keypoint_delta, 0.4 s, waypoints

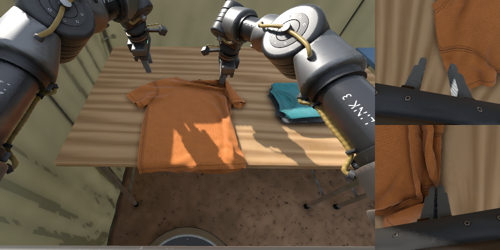R 147 474 611, 0 99 17, 1 -17 99, 2. L -155 412 627, 7 98 20, 0 20 -98, 40. Base. Head 0 52. Camera 1292, 0 79 62, 100 0 0

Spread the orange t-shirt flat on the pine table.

R519510513499498517499498508 L500500500 B500500500 E500499
